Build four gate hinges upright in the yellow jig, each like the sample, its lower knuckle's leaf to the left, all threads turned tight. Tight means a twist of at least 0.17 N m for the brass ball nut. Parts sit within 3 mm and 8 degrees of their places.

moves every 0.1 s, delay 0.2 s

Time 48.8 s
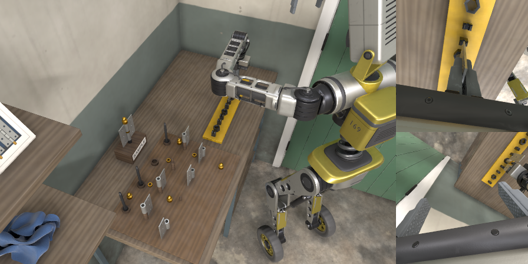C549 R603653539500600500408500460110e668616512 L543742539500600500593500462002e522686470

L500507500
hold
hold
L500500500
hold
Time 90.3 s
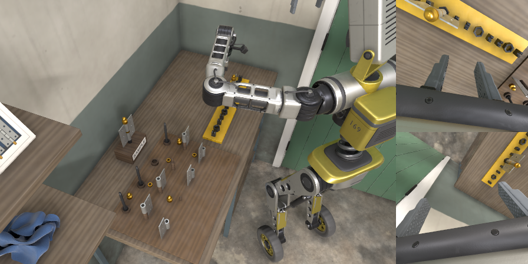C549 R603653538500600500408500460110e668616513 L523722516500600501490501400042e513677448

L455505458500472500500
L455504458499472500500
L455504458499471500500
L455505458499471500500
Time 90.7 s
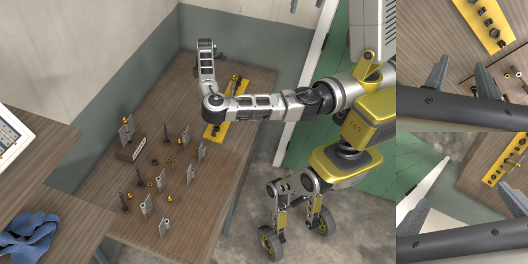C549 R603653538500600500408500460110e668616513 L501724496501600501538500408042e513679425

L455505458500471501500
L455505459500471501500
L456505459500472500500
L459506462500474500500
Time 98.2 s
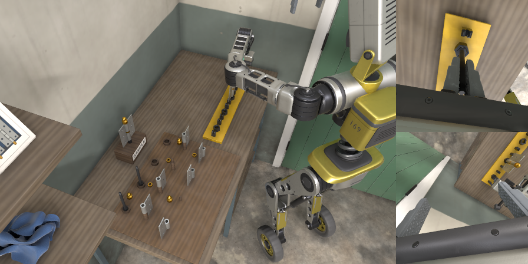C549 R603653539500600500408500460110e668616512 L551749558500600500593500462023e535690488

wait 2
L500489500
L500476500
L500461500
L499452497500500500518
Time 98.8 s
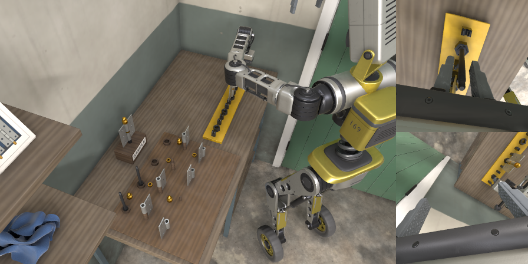C549 R603653539500600500408500460110e668616512 L551745558500600500593500462026e535690488

L493453484
L486462467
L479480451
L476496442
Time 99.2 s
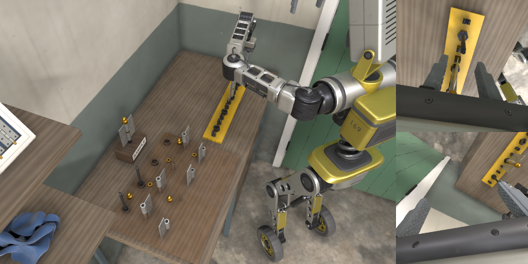C549 R604653539500600500408500460110e668616513 L549726554500600500593500462044e532681486

L474505437
L474506437
L475505437
L475505437
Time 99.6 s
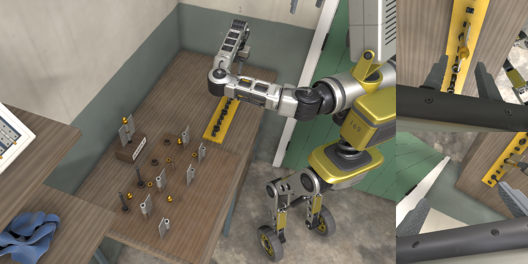C549 R603653539500600500408500460110e668616513 L538724529500600501593501462044e518681464

L474506436499501500500
L474506436
L474505437
L474505437
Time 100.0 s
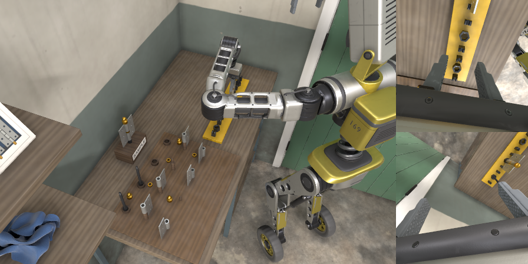C549 R603653539500600500408500460110e668616513 L527726502500600501592501462044e512682435

L475505437
L475505437
L475504437e531494444
L474504437
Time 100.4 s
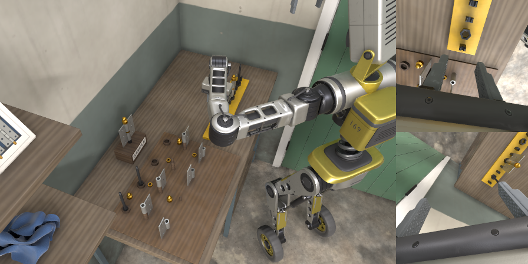C549 R603653538500600500408500460110e668616513 L516728475500600501592500462044e518679406

L474504438
L474505438
L475504438
L475504438e530500476
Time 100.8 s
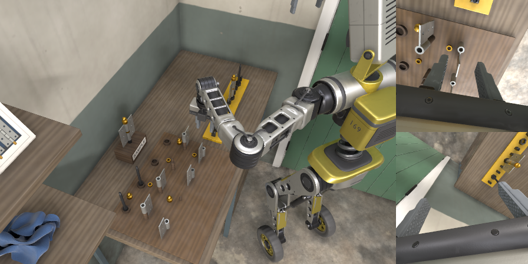C549 R603653538500600500408500460110e668616513 L505730448500600501592500462044e533676384

L474504438
L474504438
L475504437
L475504438e510502494
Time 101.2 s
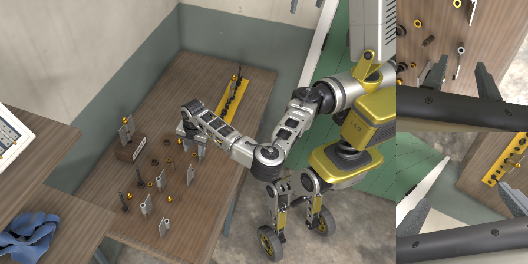C549 R603653538500600500408500460110e668616513 L493732421500600501592500462044e546675373

L474504438e505505497
L474504438e497505501
L474505438
L474504439
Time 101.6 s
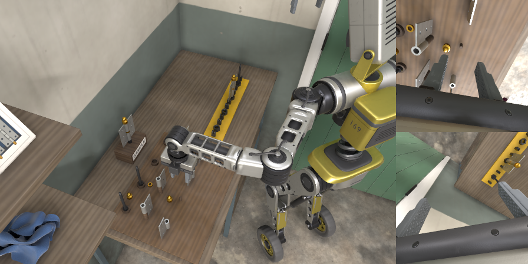C549 R603653539500600500408500460110e668616513 L482733394500600501592500462044e551675370

L475504444
L478506450
L484510467
L491513484
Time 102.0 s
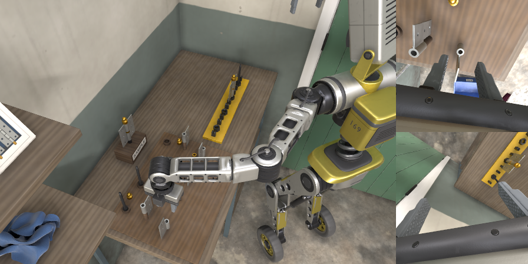C549 R603653538500600500408500460110e668616513 L472735368500600501592500462044e545677373

L496510495
hold
hold
hold
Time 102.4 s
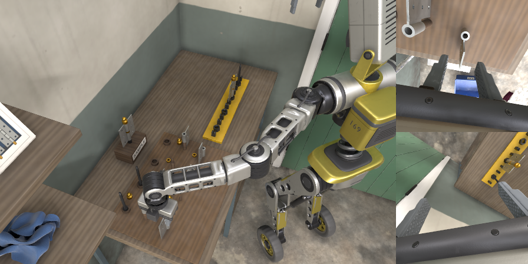C549 R603653539500600500408500460110e668616512 L469740361500600501592500462044e539679378

L499516501
L500531501
L500533501
L500526500
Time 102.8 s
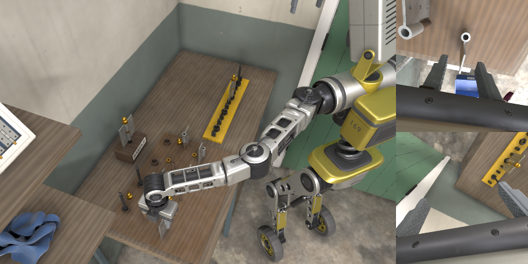C549 R604653539500600500408500460110e668616512 L469744361500600500592500462044e539680378

L500514500
hold
L500500501
L500500500500500500460
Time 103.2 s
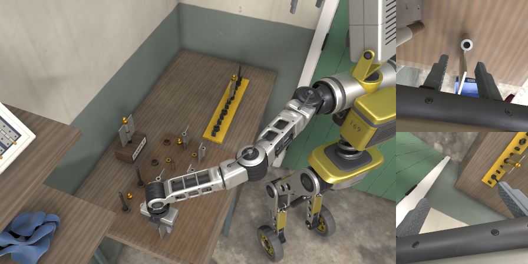C549 R603653539500600500408500460110e668616513 L469753361500600500592500462044e537685379

L500500500500500500460
L500500500500500500471e499503500
Le499503500
L500500500
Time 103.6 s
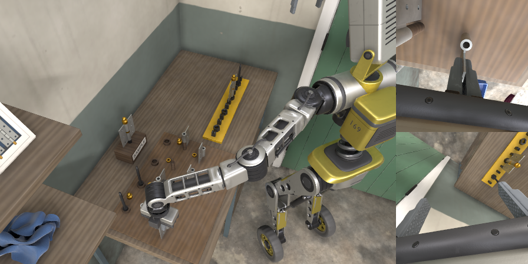C549 R603653538500600500408500460110e668616513 L469753361500600500592500462002e537685379

hold
hold
hold
L500482500
L500462501
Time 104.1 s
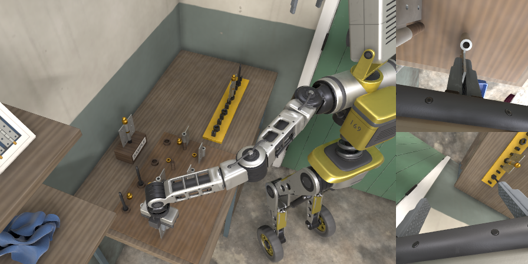C549 R603653539500600500408500460110e669616513 L469753361500600500592500462002e538686379

L503448507
L507446516e514478489
L513454531
L519466545
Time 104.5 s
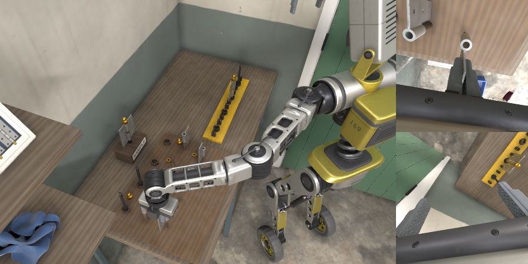C549 R603653539500600500408500460110e669616513 L470737363500600500592500462002e540679377

L523480555
L524490559e514495492
L524494560e509499495
L525494560e503501498
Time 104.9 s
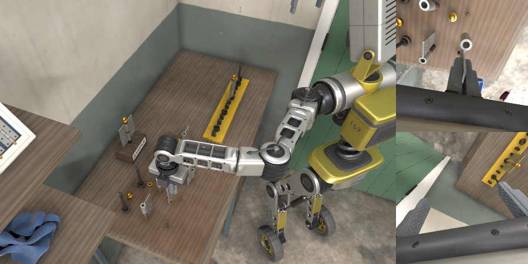C549 R604653538500600500408500460110e668616512 L478724383499600499592500462002e548672371

L526494561
L525494561
L525495561
L524495561
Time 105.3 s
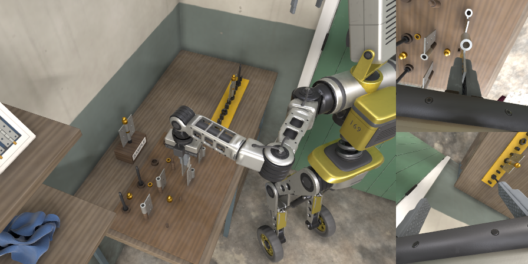C549 R603653538500600500408500460110e668616513 L489721409499600499592500462002e550671370

L525494561e476504516
L525494560
L524493560
L524494560
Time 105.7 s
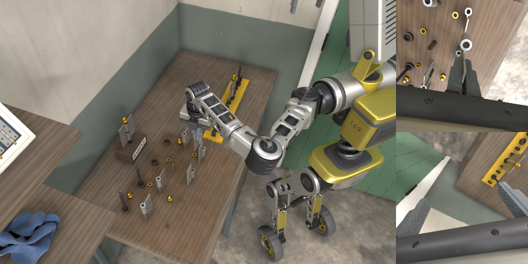C549 R603653539500600500408500460110e668616513 L499719435500600500592500462002e543670375

L525494560
L525494560
L524493560
L524493559
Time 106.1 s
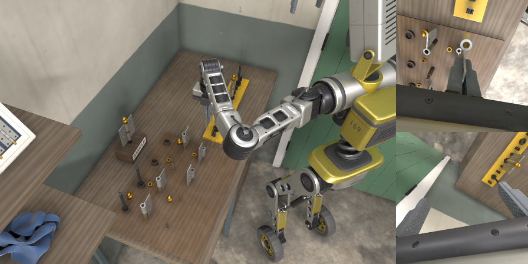C549 R603653539500600500408500460110e668616512 L510716460500600500592500462002e529673389

L524494559
L524494560
Re500500499 L525493560e488510568
L525493560e495502567
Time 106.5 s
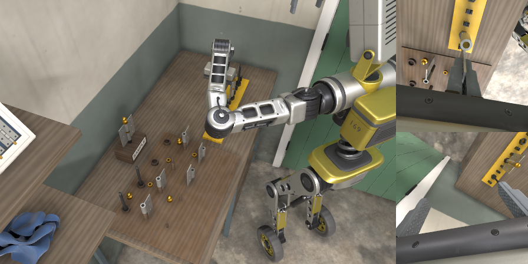C549 R603653538500600500408500460110e668616512 L521713486500600499592500462002e515679414

Re499500500 L525493559e501490562
Re499500500 L525494559e507481557
L524493559e512477555
L524493560e518480556
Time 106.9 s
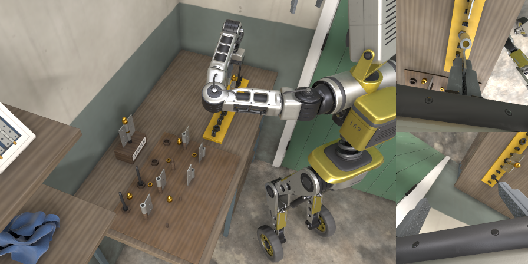C549 R603653539500600500408500460110e668616512 L532711512500600499592500462002e513680443

L524494560e523485554
L524496558
L521507551
L516518541
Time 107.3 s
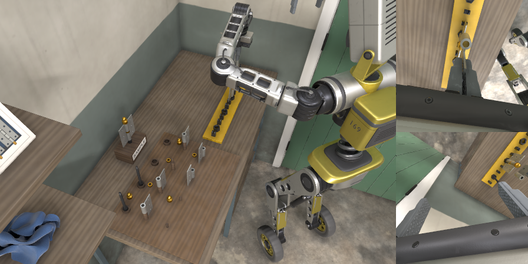C549 R603653539500600500408500460110e668616512 L542708537500600499593500462002e520672468

L508523524
L502520509
L499512501
hold
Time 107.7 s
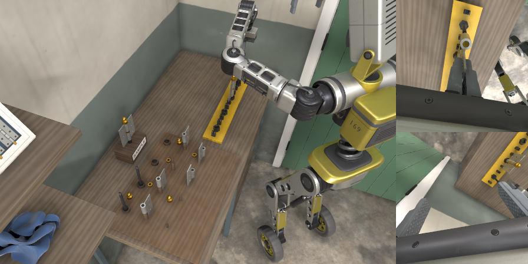C549 R604653539500600500408500460110e668616512 L549715552500600499592500462002e531673483

hold
L500503499502499499500
L500506498503499498500
L499511499
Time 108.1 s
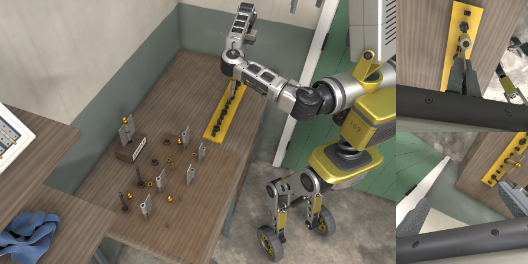C549 R603653539500600500408500460110e668616512 L548717552500600500592500462002e530674483

L500515500
L500522500
L500528500
L500533500
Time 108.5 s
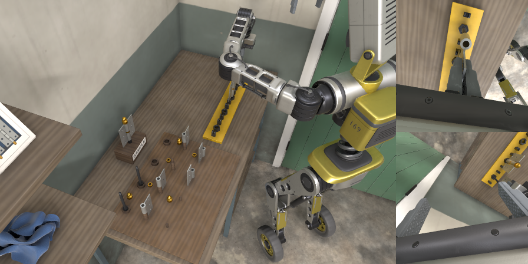C549 R603653539500600500408500460110e668616512 L548723552501600503593500463002e529677481

L500537500
L500536500
L500532500
L500524500
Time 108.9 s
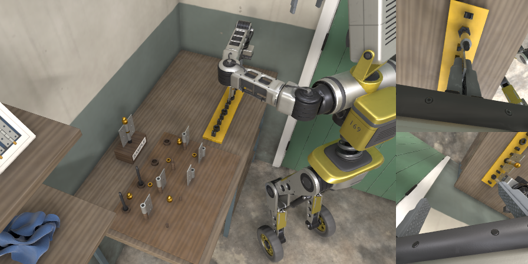C549 R603653539500600500408500460110e668616512 L548738552501600502593500463002e528683481

L500517500
L500508500
hold
hold
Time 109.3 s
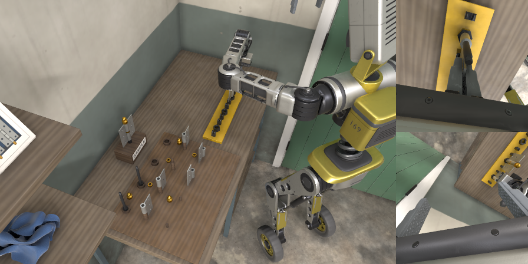C549 R604653538500600500408500460110e668616512 L548746552501600503593500463002e529688481

hold
L500500500
hold
hold
hold
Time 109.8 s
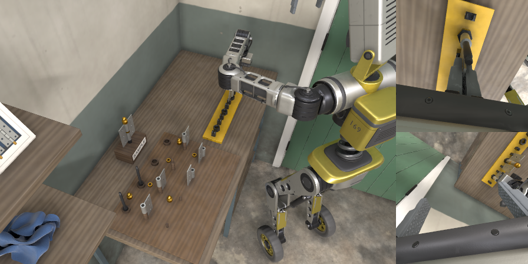C549 R603653539500600500408500460110e668616512 L548746552501600503593500463002e529688481

hold
hold
hold
hold
L500500500500500500516
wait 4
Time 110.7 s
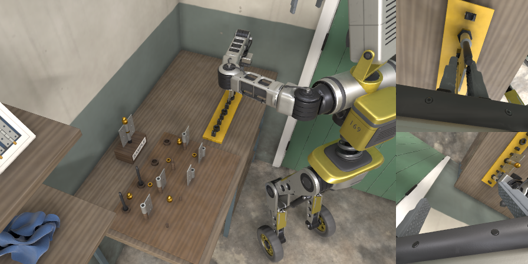C549 R603653539500600500408500460110e668616512 L548746552501600503593500463018e529688481

hold
L500493500
L500485500
L500472500
L499461497500500500525
L492453489
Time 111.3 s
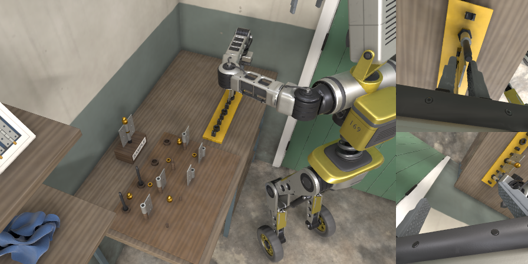C549 R603653539500600500408500460110e668616512 L548743552501600503593500463018e528687481

L484455477
L474472463
L466493452
L462505446499500500500
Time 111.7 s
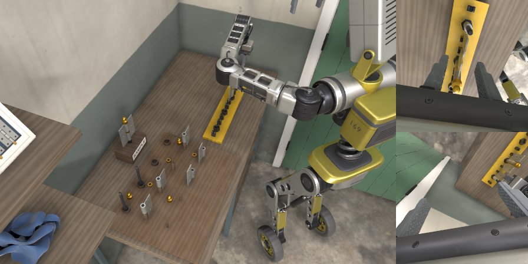C549 R604653539500600500408500460110e668616512 L545725547501600503593500463043e525679476

L462508445
L462508446
L462508446
L462508446
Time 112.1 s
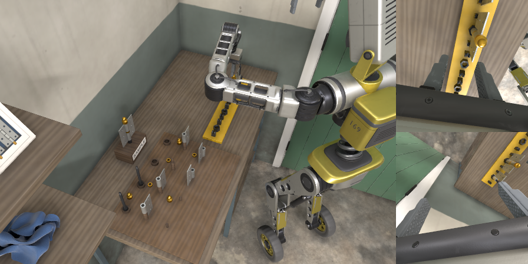C549 R603653538500600500408500460110e668616512 L529724525501600503593500463043e515680453

L462507446498501500500
L463507446
L463507446
L462507446
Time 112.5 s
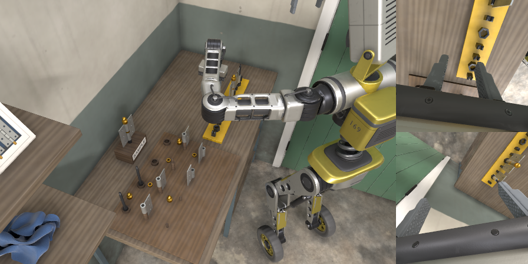C549 R603653538500600500408500460110e668616512 L513727502501600502593500462043e513681429

L462507447
L462507447499500501500
L462507447
L462507446e513499473
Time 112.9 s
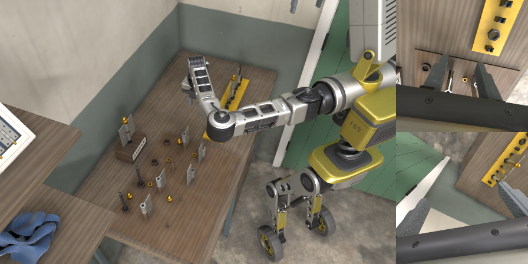C549 R603653538500600500408500460110e668616512 L496730478501600502592499462043e517679409

L463510447e511501478
L465519450
L469529456
L477540467499500501500
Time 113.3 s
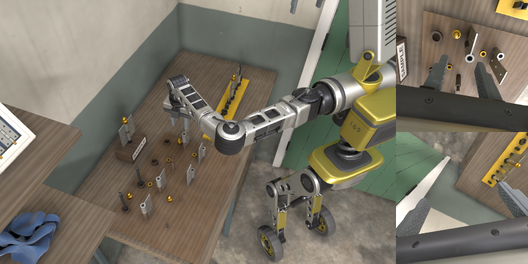C549 R604653538500600500408500460110e668616512 L480734455501600501592500462043e523679397

L485545480
L493538491
L498525497
L500512499
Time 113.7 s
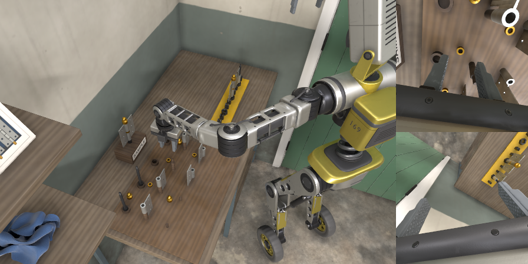C549 R603653538500600500408500460110e668616512 L469749440500600501592500462043e523678396

hold
hold
hold
hold
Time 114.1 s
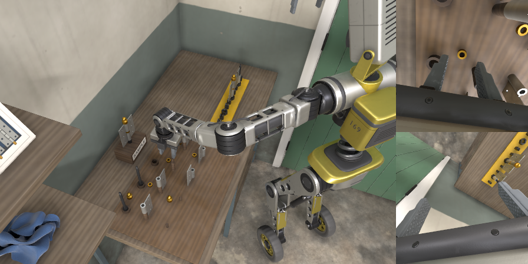C549 R603653538500600500408500460110e668616512 L469756439500600500592500462043e523678397

L500512500
L500524500
L500526500499501499500
L499520499
L500511500500500500500
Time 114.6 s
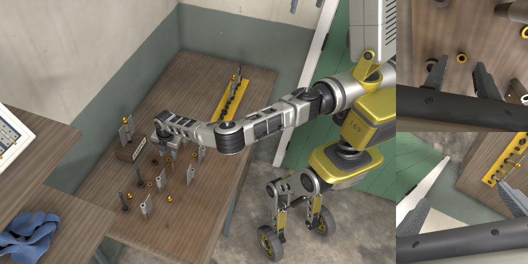C549 R604653538500600500408500460110e668616512 L469761440500600500592500462043e522679399

L500504500
hold
L500500500500500500460
L500500500500500500460
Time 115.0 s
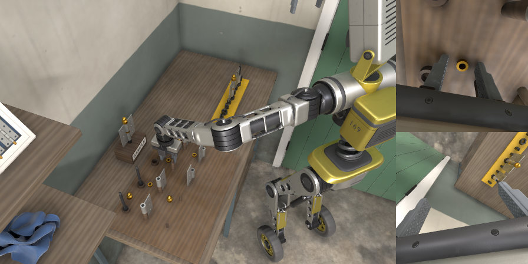C549 R603653538500600500408500460110e668616512 L468767439500600500592500461043e520680401

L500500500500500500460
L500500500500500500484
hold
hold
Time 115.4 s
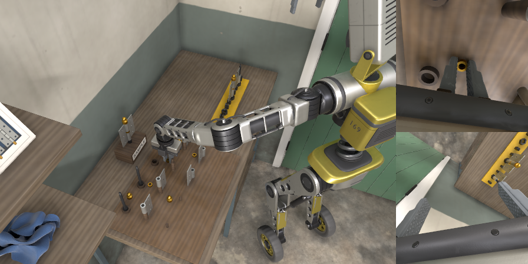C549 R603653539500600500408500460110e668616512 L468767439500600500592500461015e520680401

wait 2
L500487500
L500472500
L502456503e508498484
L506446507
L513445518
